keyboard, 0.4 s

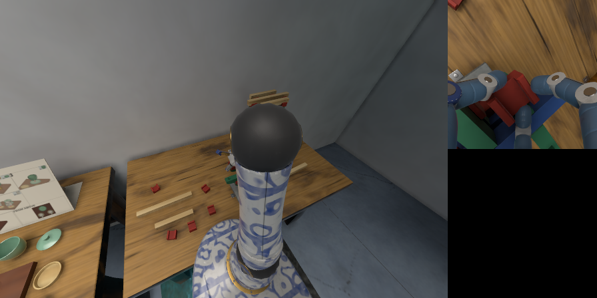R 43 590 495, -20 88 43, 61 -24 75, 32, tips 0 -26 147, 15 9 143, -23 15 147. Base. Head -24 45. Camera 803, 0 70 71, 100 0 0

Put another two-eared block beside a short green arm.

> f2 x15
